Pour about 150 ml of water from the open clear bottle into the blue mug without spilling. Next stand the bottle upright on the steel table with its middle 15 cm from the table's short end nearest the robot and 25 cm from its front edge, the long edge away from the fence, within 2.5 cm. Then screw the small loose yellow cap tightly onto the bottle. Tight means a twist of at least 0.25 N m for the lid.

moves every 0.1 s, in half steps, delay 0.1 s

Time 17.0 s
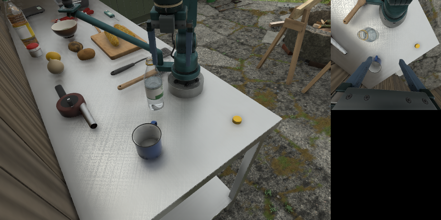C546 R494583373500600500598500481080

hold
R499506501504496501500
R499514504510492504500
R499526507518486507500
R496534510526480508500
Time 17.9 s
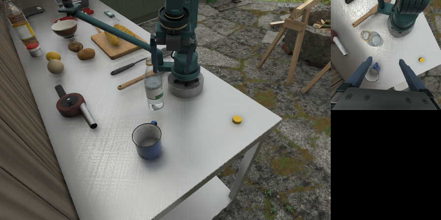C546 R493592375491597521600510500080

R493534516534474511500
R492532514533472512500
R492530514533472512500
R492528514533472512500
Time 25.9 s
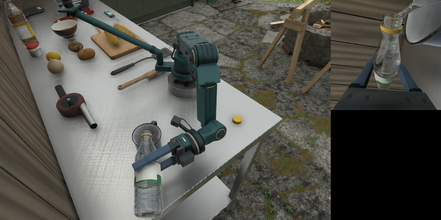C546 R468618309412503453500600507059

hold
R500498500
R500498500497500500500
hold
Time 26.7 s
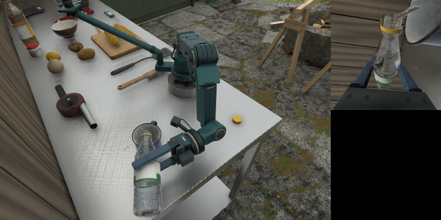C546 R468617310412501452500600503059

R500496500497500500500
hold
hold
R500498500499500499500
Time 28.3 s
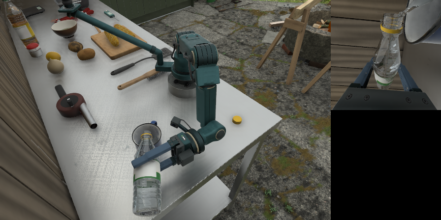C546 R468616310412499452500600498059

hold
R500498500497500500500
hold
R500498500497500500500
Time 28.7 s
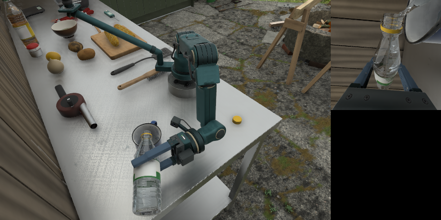C546 R468616310412499453500600497059

hold
R499498501497500500500
R499498501
R499498501497500500500
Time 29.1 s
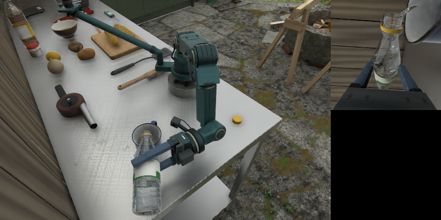C546 R468616310412498453500600496059

hold
R500498500500500500500
R501508499513500501500
R500518497525500502500
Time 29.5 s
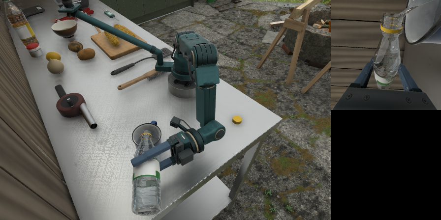C546 R468616310412498453500600496059

R501524499534500502500
R500526500537500502500
R500524503540500502500
R500522506540500502500
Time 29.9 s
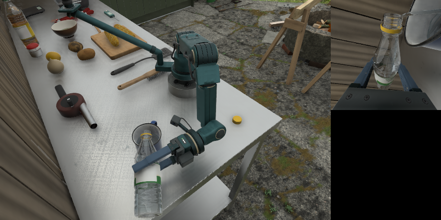C546 R468620310412507453499599517059

R500506508538500504500
R500494508535500504500
R500490506524500501500
R500494503
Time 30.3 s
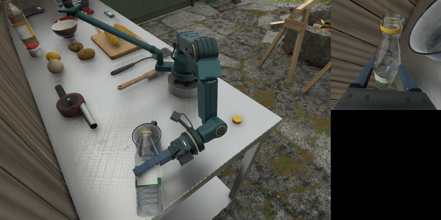C546 R468621311412516456497592540059

hold
hold
R500498500499500501500
hold
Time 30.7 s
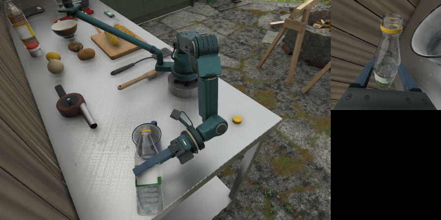C546 R468621311412518456497591542059

hold
hold
hold
hold
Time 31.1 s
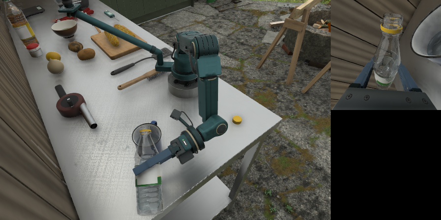C546 R468621311412517456497591542059

hold
hold
hold
hold
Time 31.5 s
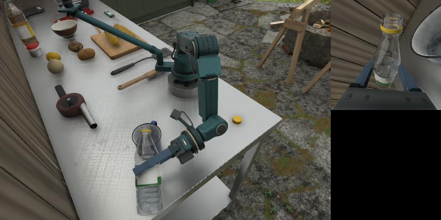C546 R468621311412517456497591542059

hold
hold
hold
hold
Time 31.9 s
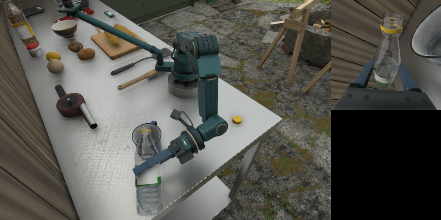C546 R468621311412517456497591542059

hold
hold
hold
hold
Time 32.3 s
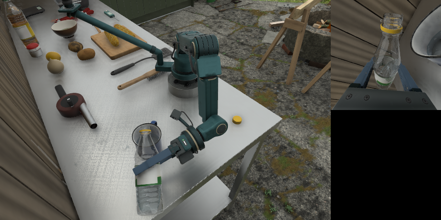C546 R468621311412517456497591542059

hold
hold
hold
hold
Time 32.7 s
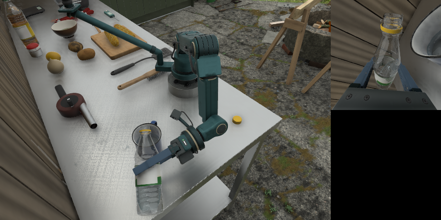C546 R468621311412517456497591542059

hold
hold
hold
hold
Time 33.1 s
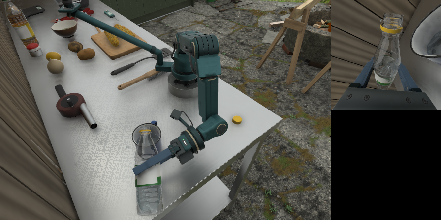C546 R468621311412517456497591542059

hold
hold
hold
hold
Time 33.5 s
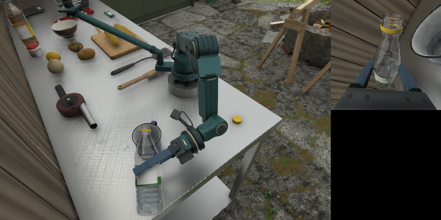C546 R468621311412517456497591542059

hold
hold
hold
hold
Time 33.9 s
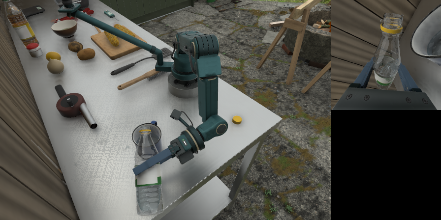C546 R468621311412517456497591542059

hold
hold
hold
hold
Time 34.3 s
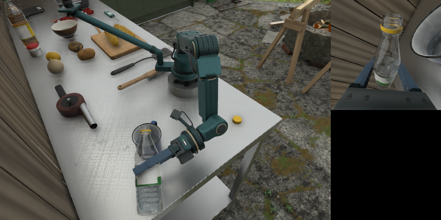C546 R468621311412517456497591542059

hold
hold
hold
hold
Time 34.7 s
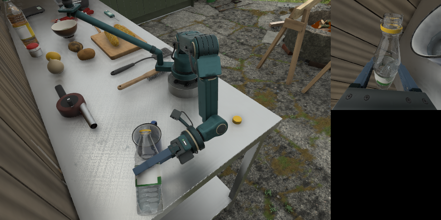C546 R468621311412517456497591542059

hold
hold
hold
hold
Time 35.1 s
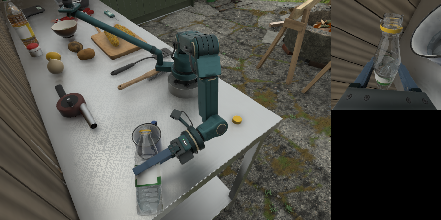C546 R468621311412517456497591542059

hold
R499476496507502501500
R497450492514504503500
R496416487524504504500
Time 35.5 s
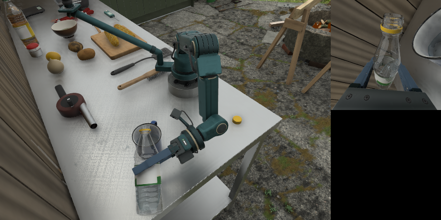C546 R468618311411518458497590544059

R494398492530506504500
R482398510528512497500
R469416534524520487500
R460448556512528479500
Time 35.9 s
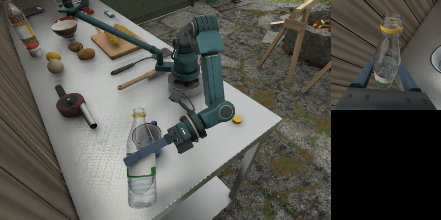C546 R466604310410524464499582558058

R459478566504532476500
R460502570497536477500
R463514573494538477500
R467520574491538478500
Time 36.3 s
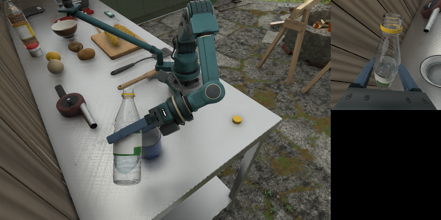C546 R459598321409538483521577560058

R473524574490540479500
R479526574491540480500
R484526574491540480500
R488524572491540480500
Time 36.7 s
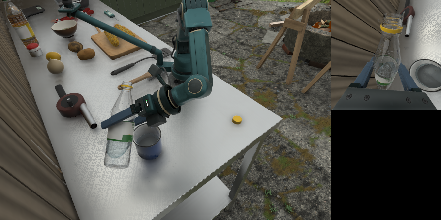C546 R454602334413550502544576548058

R494524572490540482500
R500524569491540483500
R504524568491540483500
R508524566493540482500
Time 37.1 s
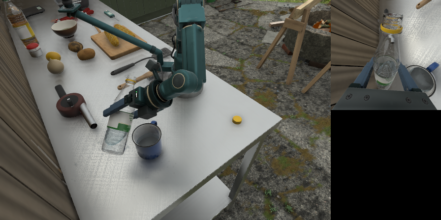C546 R453607349424561521565571528058

R512522568491540480500
R518520565490540482500
R521520562491540483500
R525520558493540482500
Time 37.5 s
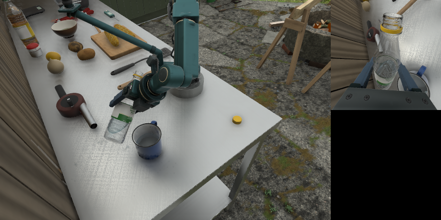C546 R455611361439571534577563506059

R529520556493540482500
R533518552493540482500
R538516550494540483500
R539514546494542483500
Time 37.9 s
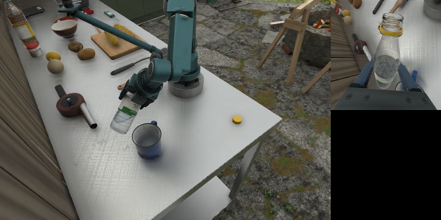C546 R460615371457579544583554484058

R542512543494542483500
R546512539494542483500
R549510536494540483500
R550508532495540482500
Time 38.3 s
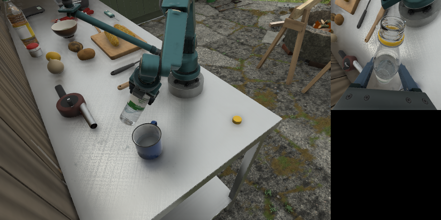C546 R468617378478584549581544461058

R551506527495540482500
R553504523495540482500
R555500520495540482500
R557498516495540482500
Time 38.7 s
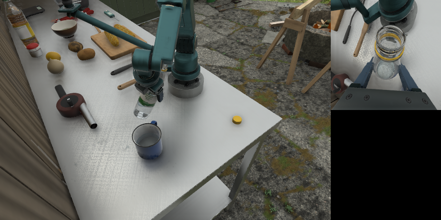C546 R477619383500587549573534440058

R558496512494540480500
R558494506495540479500
R557492502495540479500
R558490498497538480500
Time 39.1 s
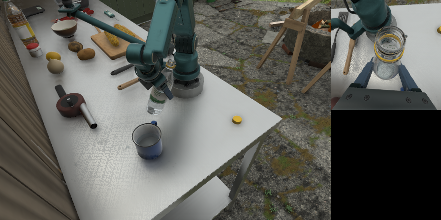C546 R488618385523587543559523423058

R556486493497538480500
R556482491497538477500
R555480486497538477500
R553478482495538476500
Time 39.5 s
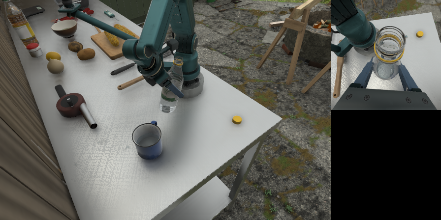C546 R498616384544584533541514410058

R551476479495538476500
R549472475495538476500
R548468474495538476500
R546464470495536476500
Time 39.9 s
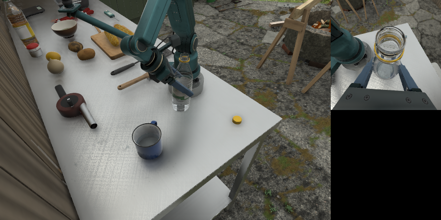C546 R507611380562577518520506402058

R542462468495536476500
R538460464494536475500
R535456461494536472500
R530454460494534472500
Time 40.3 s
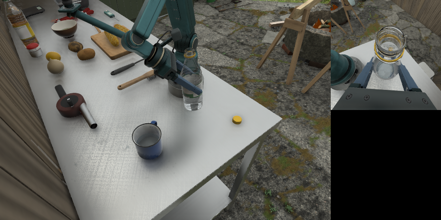C546 R515605374575566500498501400058

R528452457494534472500
R523456456491532472500
R518468453491532472500
R509500453491530475500
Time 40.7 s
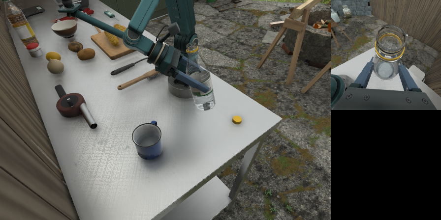C546 R520597366583552480478499402058

R502536455493526476500
R501576473496518485500
R501598493
R504592510501500501500
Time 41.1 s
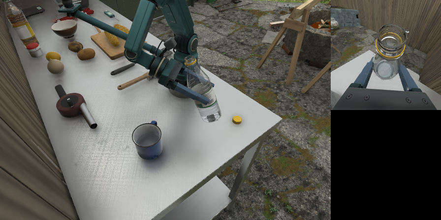C546 R521604359585539466464498407058

R506570514
R504540510
R501518504
hold
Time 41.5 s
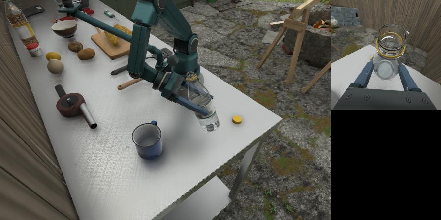C546 R521616361585540467464499407058

hold
hold
hold
hold
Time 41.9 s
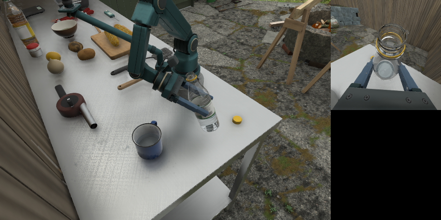C546 R521616361585541467464499407058

hold
hold
hold
hold
